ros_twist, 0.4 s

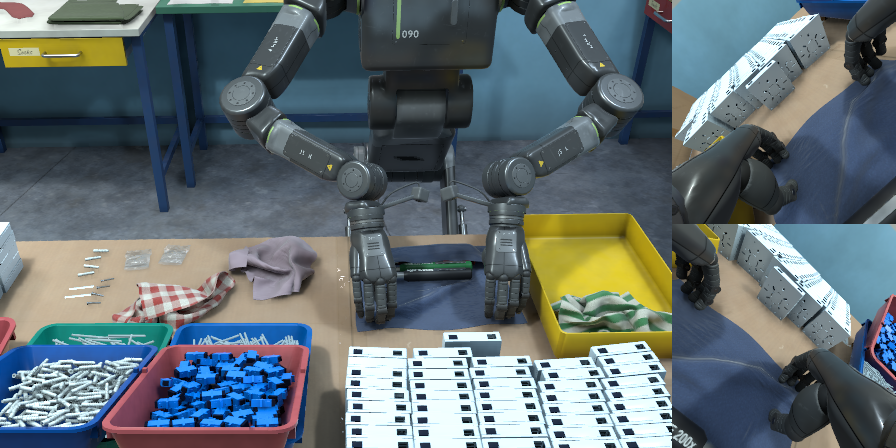R 576 -133 14, 0 1 -100, 99 13 1, 40, tips 15 21 123, 21 74 125, 4 79 124, -13 76 122, -27 78 109. L 574 63 14, 1 -1 -100, -99 14 -1, 33, tips 16 -28 122, 21 -75 125, 4 -76 124, -12 -75 122, -28 -76 109. Base. Camera 1562 -225 808, -85 1 -53, 2 100 -1

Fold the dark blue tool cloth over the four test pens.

right_twist: {linear: {x: -0.006, y: -0.001, z: -0.001}, angular: {x: 0.00, y: 0.00, z: 0.00}}
right_gripper: {position: 0.012}
right_thumb: {thumb_x: 0.000, thumb_y: 0.017, thumb_z: -0.004}
right_index: {index_x: 0.000, index_y: -0.016, index_z: -0.001}
right_middle: {middle_x: 0.000, middle_y: -0.019, middle_z: 0.000}
right_ring: {ring_x: 0.000, ring_y: -0.019, ring_z: 0.000}
right_little: {little_x: 0.000, little_y: -0.018, little_z: 0.000}
left_twist: {linear: {x: -0.006, y: 0.001, z: -0.002}, angular: {x: 0.00, y: 0.00, z: 0.00}}
left_gripper: {position: 0.036}
left_thumb: {thumb_x: -0.004, thumb_y: 0.031, thumb_z: 0.010}
left_index: {index_x: 0.000, index_y: -0.014, index_z: 0.004}
left_middle: {middle_x: 0.000, middle_y: 0.000, middle_z: 0.005}
left_ring: {ring_x: 0.000, ring_y: 0.006, ring_z: 0.000}
left_little: {little_x: 0.000, little_y: 0.003, little_z: 0.000}
cmd_vel: {linear: {x: 0.000, y: 0.000}, angular: {z: 0.000}}
